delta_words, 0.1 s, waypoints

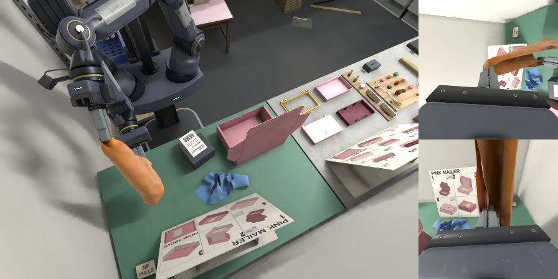R -247 685 255, 41 27 -87, -91 0 -42, 2. L -258 438 235, 21 57 -79, -7 82 57, 2. Base. Camera 1754, -3 89 45, 100 3 0

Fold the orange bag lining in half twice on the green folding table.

R left 1 tipaway 0 close 2 L near 1 tipaway 0 close 2 B500500500
